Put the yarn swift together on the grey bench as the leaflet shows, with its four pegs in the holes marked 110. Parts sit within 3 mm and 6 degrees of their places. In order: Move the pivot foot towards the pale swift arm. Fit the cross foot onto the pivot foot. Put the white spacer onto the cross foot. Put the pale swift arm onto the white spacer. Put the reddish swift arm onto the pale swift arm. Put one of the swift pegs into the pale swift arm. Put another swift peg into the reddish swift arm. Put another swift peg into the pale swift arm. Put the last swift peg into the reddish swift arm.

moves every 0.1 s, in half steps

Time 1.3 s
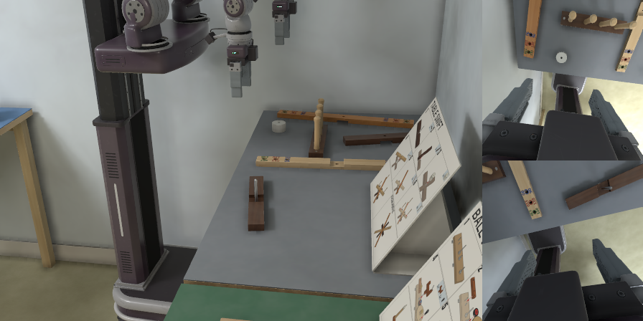C524 R496619624500600500477500403094e469498635 L531606713499600500476500403094e488495730

R498498501 L498498501
R489488501500502500500
R477474500500506500500
R459454497500510500500
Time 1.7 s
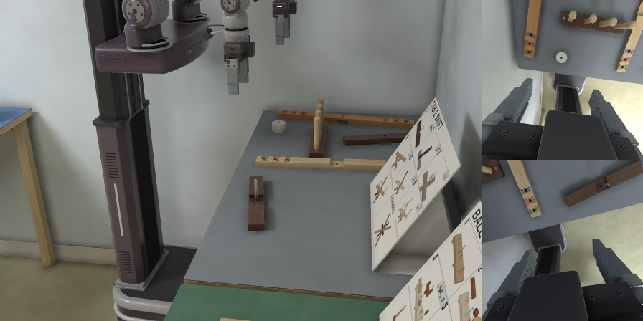C524 R493615624500600500474500403094e466496636 L531606713499600500476500403094e488495730

R445440497500512500500
R447440497500510500500
R457454498500508500500
R473472499499506502500
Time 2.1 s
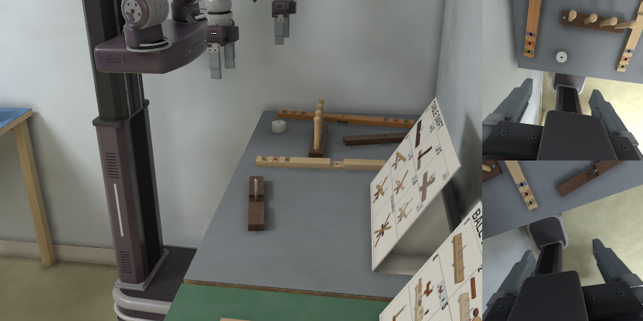C524 R484605623501600500468500405094e451489640 L530606713499600500476500403094e488495730

hold
hold
R500498500500500500500
hold
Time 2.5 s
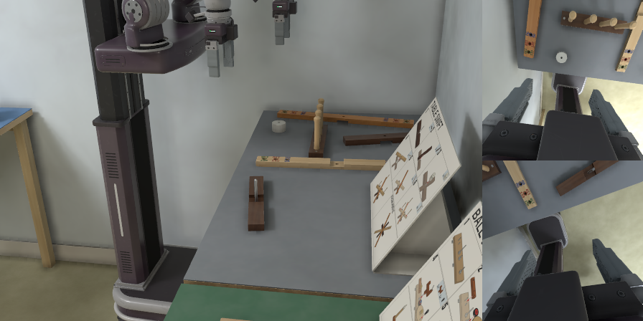C524 R483604623500600500467500406094e449489641 L531606713499600500476500403094e488495730

hold
B503498496
B510492485
B519484471
